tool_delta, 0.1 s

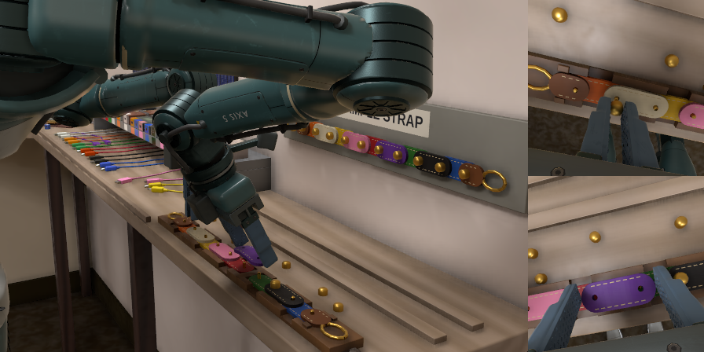R -16 316 823, 40 89 23, 50 0 -87, 71. L -115 317 991, -1 100 0, 50 1 -86, 12. Base. Camera 359, 0 25 97, 100 0 0

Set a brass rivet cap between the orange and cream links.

R499500501500500500499 L500500500500500500488 B500500500
